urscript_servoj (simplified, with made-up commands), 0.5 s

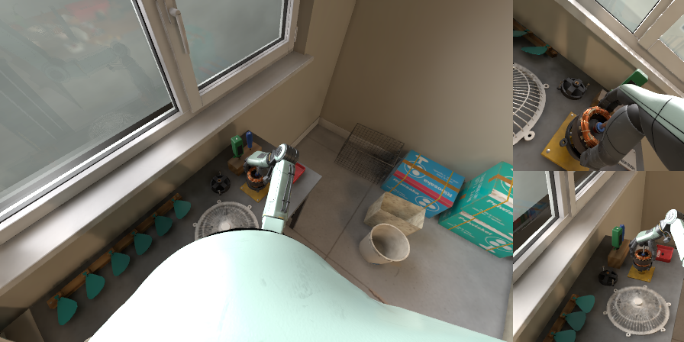R joints 21 18 86 33 -85 -60, 626 -81 117, 0 0 -100, 75 66 0, 86, tips 20 3 149, 31 108 150, 8 108 150, -14 51 67. Torso joints 766. Base. Head -8 56. Camera 102 -10 934, 55 -7 -83, -13 -99 0
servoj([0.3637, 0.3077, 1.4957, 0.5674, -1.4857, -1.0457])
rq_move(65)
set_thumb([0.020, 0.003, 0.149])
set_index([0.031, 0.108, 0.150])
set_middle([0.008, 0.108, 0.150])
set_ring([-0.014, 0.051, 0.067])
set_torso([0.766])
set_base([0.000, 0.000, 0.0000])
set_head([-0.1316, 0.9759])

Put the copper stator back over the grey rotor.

servoj([0.3644, 0.3034, 1.4708, 0.5696, -1.4599, -1.0620])
rq_move(98)
set_thumb([0.021, 0.033, 0.148])
set_index([0.029, 0.091, 0.150])
set_middle([0.009, 0.094, 0.148])
set_base([0.000, 0.000, -0.0001])
set_head([-0.1339, 0.9767])
